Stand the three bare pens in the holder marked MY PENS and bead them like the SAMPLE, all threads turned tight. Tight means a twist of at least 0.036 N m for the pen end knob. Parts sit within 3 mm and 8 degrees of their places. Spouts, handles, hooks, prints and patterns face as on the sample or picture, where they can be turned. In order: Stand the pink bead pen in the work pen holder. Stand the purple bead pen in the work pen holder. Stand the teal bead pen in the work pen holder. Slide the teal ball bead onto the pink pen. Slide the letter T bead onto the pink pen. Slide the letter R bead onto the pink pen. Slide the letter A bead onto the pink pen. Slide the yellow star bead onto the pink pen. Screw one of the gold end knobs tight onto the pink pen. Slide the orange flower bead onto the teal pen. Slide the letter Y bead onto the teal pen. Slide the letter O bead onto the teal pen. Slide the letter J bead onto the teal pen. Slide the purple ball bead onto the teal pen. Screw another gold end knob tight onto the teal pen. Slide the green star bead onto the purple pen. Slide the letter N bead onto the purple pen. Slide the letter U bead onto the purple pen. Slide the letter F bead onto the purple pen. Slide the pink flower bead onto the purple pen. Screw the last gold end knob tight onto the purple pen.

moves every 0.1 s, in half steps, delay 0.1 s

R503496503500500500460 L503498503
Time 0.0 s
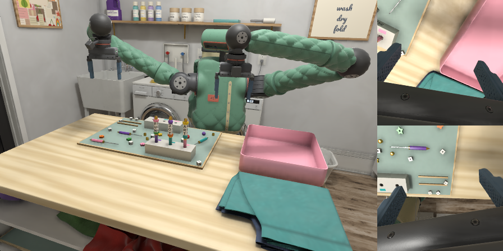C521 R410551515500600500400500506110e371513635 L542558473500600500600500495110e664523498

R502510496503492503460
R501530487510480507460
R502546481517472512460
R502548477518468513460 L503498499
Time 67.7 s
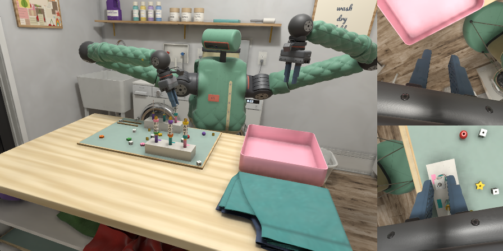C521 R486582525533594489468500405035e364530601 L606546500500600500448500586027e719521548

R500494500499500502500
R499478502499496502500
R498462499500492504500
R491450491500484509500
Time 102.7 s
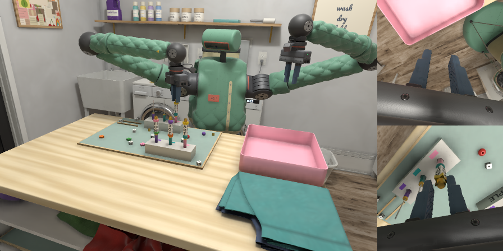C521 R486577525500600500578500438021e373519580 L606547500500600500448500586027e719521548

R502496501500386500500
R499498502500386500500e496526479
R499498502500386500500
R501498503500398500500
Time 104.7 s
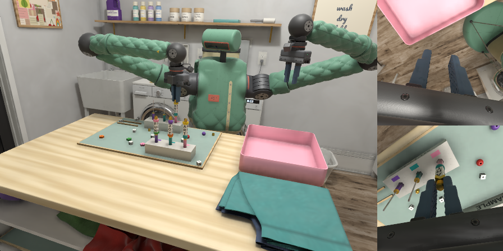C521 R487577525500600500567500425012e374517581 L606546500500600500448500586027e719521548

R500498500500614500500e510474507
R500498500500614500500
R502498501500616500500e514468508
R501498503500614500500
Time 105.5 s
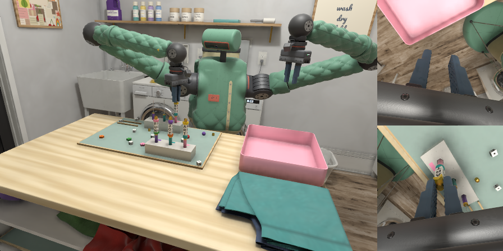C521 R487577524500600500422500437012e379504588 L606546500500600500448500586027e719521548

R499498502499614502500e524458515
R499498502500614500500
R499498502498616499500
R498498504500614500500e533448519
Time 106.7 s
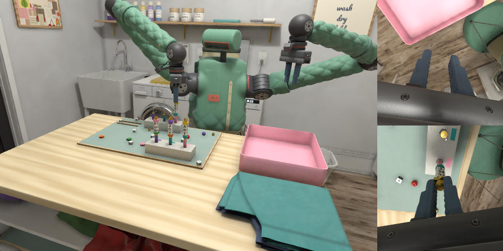C521 R486577525500600500511500599012e406469607 L607547500500600500448500586027e719521548

R497498501500508500500
hold
hold
hold
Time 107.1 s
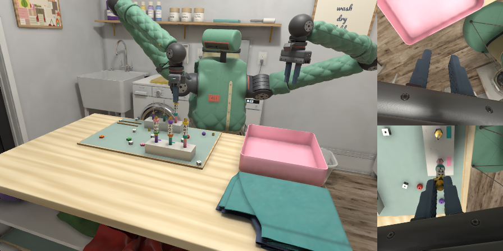C521 R486577524500600501514499599012e406469607 L606547500500600500448500586027e719521548

R498498504500500500510
R499498502500500500509
R499498502
hold
R498498504500486500500
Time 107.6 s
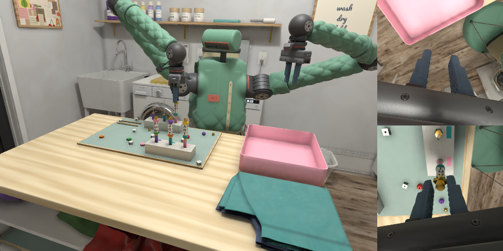C521 R486577524500600501514499599021e406469607 L606546500500600500448500586027e719521548

R499498502500448500500
R499498502500412500500
R499498502500394500500
R499498502500392500500
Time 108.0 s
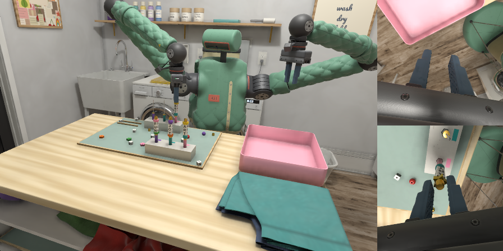C521 R486577525500600501472499596021e397478602 L607546500500600500448500586027e719521548

R501498503500390500500e444568453
R501498503500388500500
R499498502500388500500
R499498502500392500500
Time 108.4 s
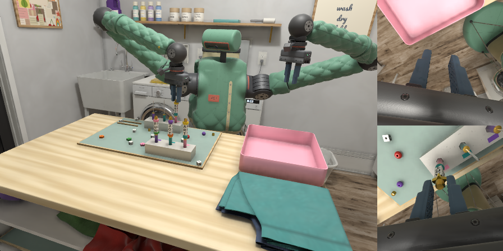C521 R486577524499600500412499548021e386491595 L606546500500600500448500586027e719521548

R501498503500390500500e469552462
R501498503500390500500
R499498502500390500500
R499498502500392500500e481544470
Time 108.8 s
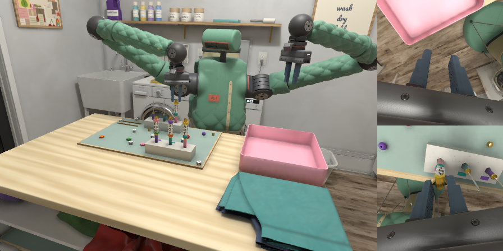C521 R486577525500600500404500472021e380501590 L606546500500600500448500586027e719521548

R501498503502390501500
R501498503502388501500
R501498503500388500500e488536473
R501498503500390500500
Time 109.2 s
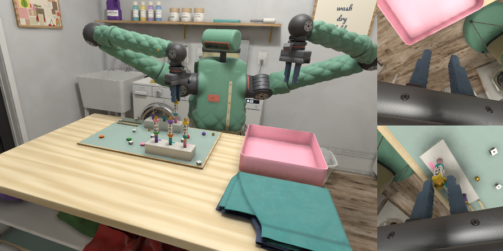C521 R486577525500600500452500412021e377509585 L606546500500600500448500586027e719521548

R499498502500390500500
R499496502500388500500e491532476
R501498503500388500500
R501498503500390500500e493530477
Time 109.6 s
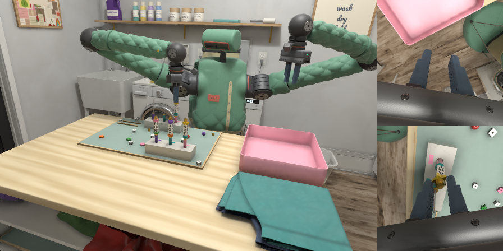C521 R486577525500600500527500404021e374515582 L606546500500600500448500586027e719521548

R501498503500390500500
R499498502500392500500e494528480
R499498502500390500500
R499498502500390500500e496526479
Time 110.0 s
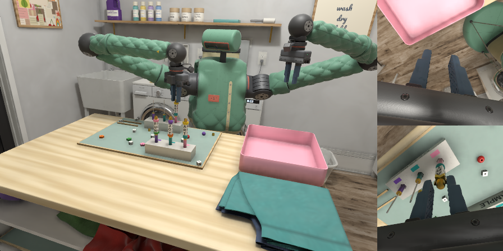C521 R486577525500600500587500451021e373521579 L606546500500600500448500586027e719521548

R501498503500390500500
R502498501500400500500
R501498503500440500500e499512487
hold
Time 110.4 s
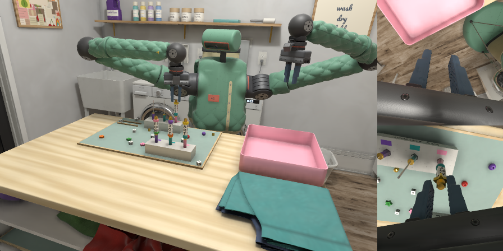C521 R486577524500600500598500521021e372524577 L606546500500600500448500586027e719521548

hold
R499496502500500500488
hold
hold
hold
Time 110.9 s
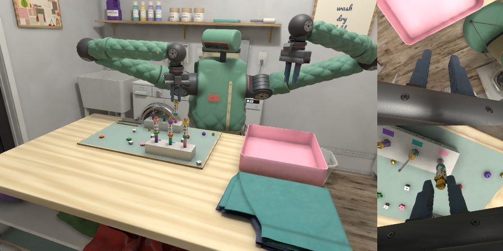C521 R486577525500600500597500524013e372525577 L606546500500600500448500586027e719521548

R501498503500502500500
R501498503498532499500
R502498501498576499497e504488502
R501498503500604500505
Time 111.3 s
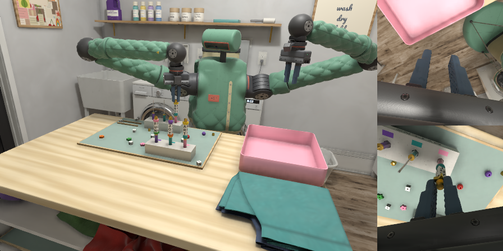C521 R486577525500600500600500510012e372523578 L606546500500600500448500586027e719521548

R501498503500614500500e509478504
R501498503500614500500
R500498500500614500500e508476506
R500498500500616500500
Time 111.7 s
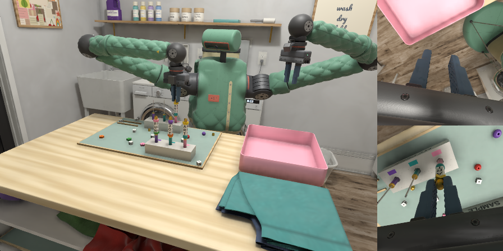C521 R486577525500600500576500435012e373518581 L606546500500600500448500586027e719521548

R499498502500616500500e510472507
R501498503500614500500
R501498503500616500500e512472508
R501498503500614500500
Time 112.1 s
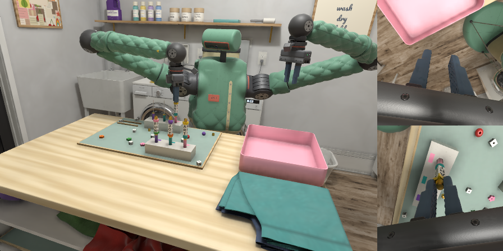C521 R486577524500600500506500400012e375512583 L606546500500600500448500586027e719521548

R499498502500616500500e515468511
R499498502500614500500
R499498502500614500500e519464511
R501498503499614502500
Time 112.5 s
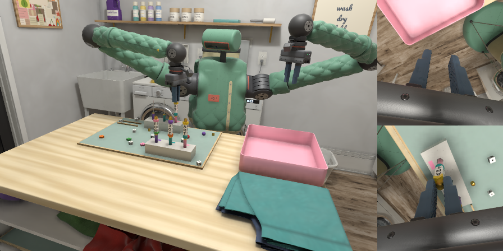C521 R486577524500600500431500427012e378505588 L606546500500600500448500586027e719521548

R501498503500614500500e523458512
R501498503500616500500
R499498502500616500500e528454517
R499498502500612500500
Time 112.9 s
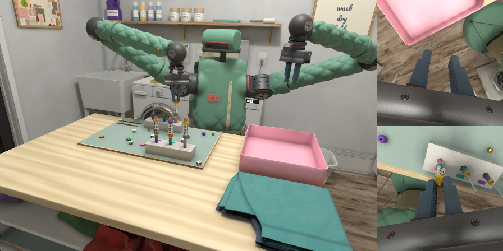C521 R486577524500600500400500500012e383496592 L606546500500600500448500586027e719521548

R499498502500614500500
R499498502499614502500e543440521
R500498504499614502500
R501498503498614499500
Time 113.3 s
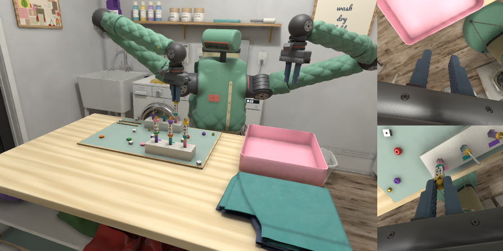C521 R486577524500600501430499571012e391484598 L606546500500600500448500586027e719521548

R501498503498616499500
R499498502500614500500e570428525
R499496502500612500500
R499496502500584500500
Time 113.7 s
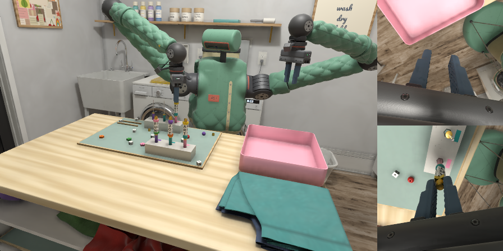C521 R486577525500600501503499600012e405470606 L606546500500600500448500586027e719521548

R499496502500540500500
R499496502500508500500
hold
hold
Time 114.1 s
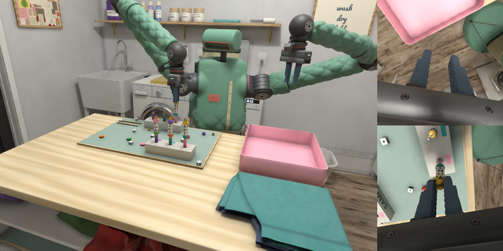C521 R486577524500600501531499595012e409466608 L606547500500600500448500586027e719521548

hold
hold
hold
hold
R498496504500472500500e456540471
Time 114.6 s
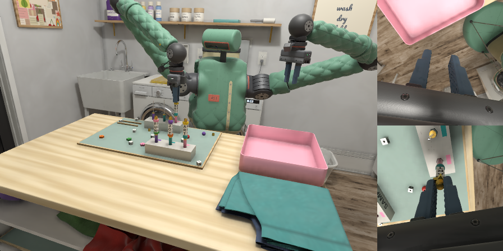C521 R486577524500600501530499595012e409466608 L606546500500600500448500586027e719521548

R498496504500448500500e424570455
R497496501498456499500
R497496501500482500500
R501498503500496500500
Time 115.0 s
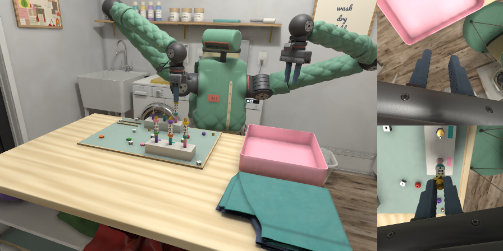C521 R486577524500600500505500600012e399475603 L606546500500600500448500586027e719521548

hold
hold
hold
hold
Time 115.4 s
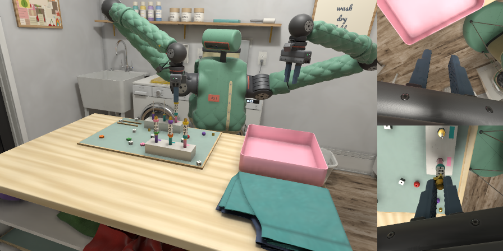C521 R487577525500600500505500600012e399476603 L607546500500600500448500586027e719521548

R497496503500500500521
R498496504
hold
hold
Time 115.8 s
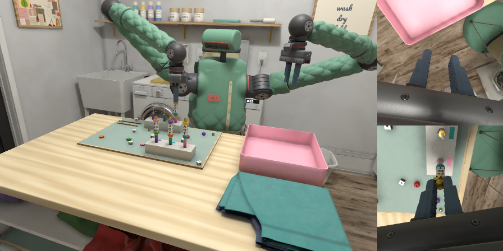C521 R486577525500600500505500600012e399476603 L606546500500600500448500586027e719521548

hold
R499498502
hold
hold
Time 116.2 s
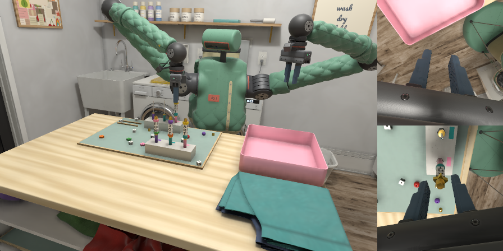C521 R486577525500600500505500600033e399476603 L606546500500600500448500586027e719521548

R499494502
R497478501500496500500
R493462501500490500500
R468456492500482500500
R444462484500476500500e449550512
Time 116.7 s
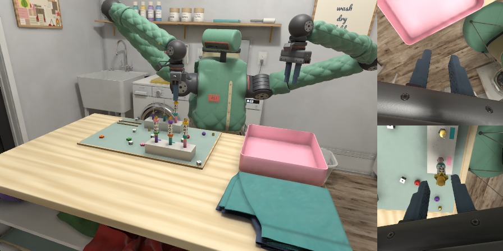C521 R485572524500600501500499600033e396478606 L606547500500600500448500586027e719521548

R436482482500472500500
R441502485500468500500
R444516484500464500500
R442524483500464500500
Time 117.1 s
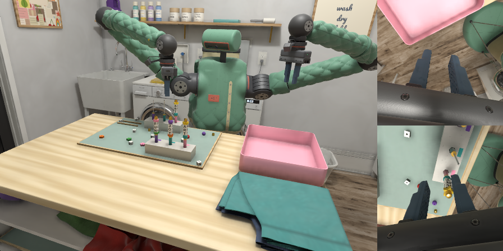C521 R473570520500600501479500598033e385490608 L606546500500600500448500586027e719521548

R430534480500462500500
R418542477499464502500
R409548473499464502500e444590497
R407550472499464502500
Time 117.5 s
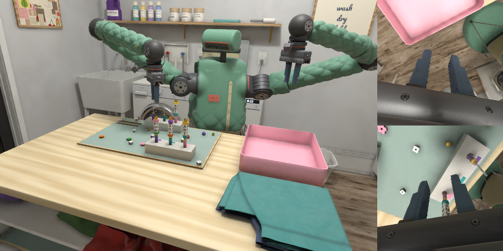C521 R458577516500600501455500589033e373507609 L606546500500600500448500586027e719521548

R409550473500466500500
R410550471500466500500
R407550472499464502500
R409548473499466502500
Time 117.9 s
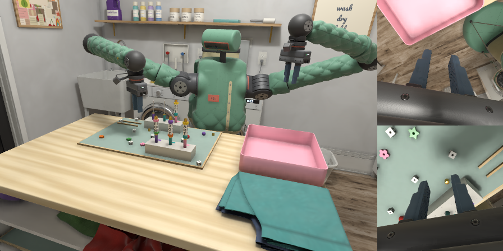C521 R439588509501600501434500575033e364526611 L606546500500600500448500586027e719521548

R407550472499466502500
R410550471499466502500e477574503
R410548471499466502500e482566501
R409548473499464502500
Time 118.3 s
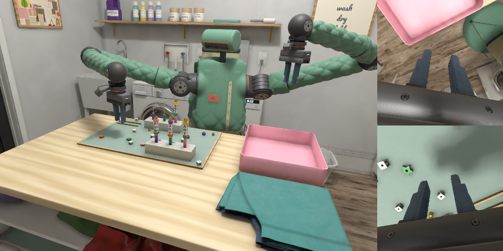C521 R420599503501600501417500556033e359544614 L606546500500600500448500586027e719521548

R421540476499470502500
R436532480499476502500
R463516490499486502500
R487504499499494502500
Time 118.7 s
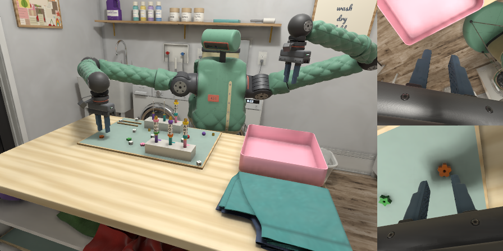C521 R405608498500600501408500539033e357553615 L606546500500600500448500586027e719521548

hold
hold
hold
hold
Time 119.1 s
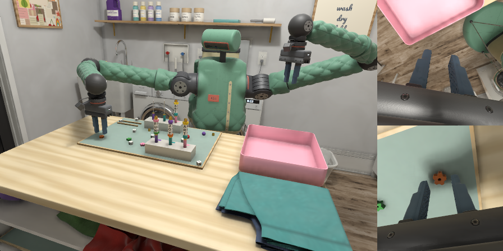C521 R404608498500600500407500537033e357553615 L606546500500600500448500586027e719521548

R500508504
R501518503
R503522503
R503516503
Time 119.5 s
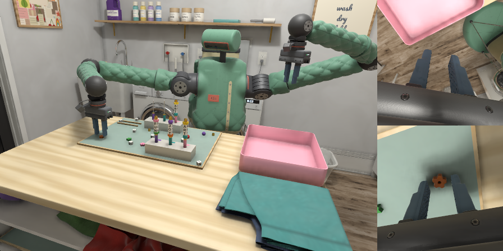C521 R404612498500600501407500538033e357554615 L606546500500600500448500586027e719521548

R502510505
hold
R501496503
hold
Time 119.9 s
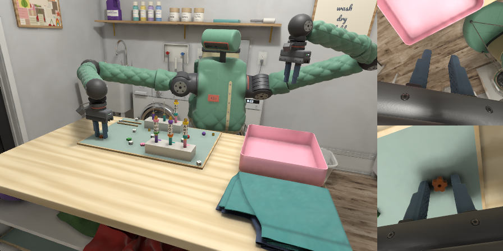C521 R405614498500600500407500538033e357555615 L606546500500600500448500586027e719521548

R501496503500500500483
hold
hold
hold
